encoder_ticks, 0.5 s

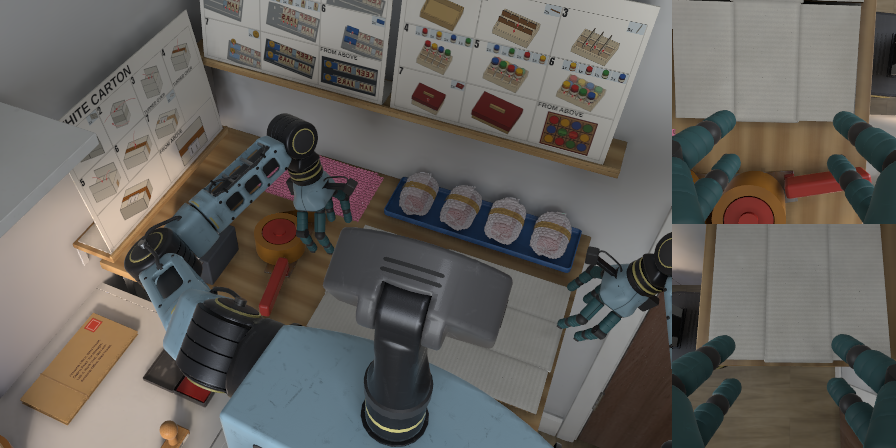R joints 47 27 -30 82 72 -101 28, 533 -136 1029, -5 50 -87, 100 8 0, 68, tips 19 -42 131, 19 42 132, -19 42 132, -19 -42 132. L joints 40 56 -29 91 81 -99 26, 494 325 1027, 2 -31 -95, -100 -9 1, 69, tips 19 43 131, 19 -42 132, -19 -42 132, -19 42 132. Torso joints 788. Base. Camera -261 -110 1993, 59 33 -74, 48 -88 -1
2581,2355,1706,2982,2869,904,2366,68,19,-42,131,19,42,132,-19,42,132,-19,-42,132,2508,2684,1723,3085,2966,923,2342,69,19,43,131,19,-42,132,-19,-42,132,-19,42,132,788,0,0,2048

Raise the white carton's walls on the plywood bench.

2623,2321,1689,2885,2850,923,2321,70,19,-43,131,19,43,132,-19,43,132,-19,-43,132,2558,2633,1694,3000,2928,921,2305,71,19,43,131,19,-43,132,-19,-43,132,-19,43,132,788,0,0,2048
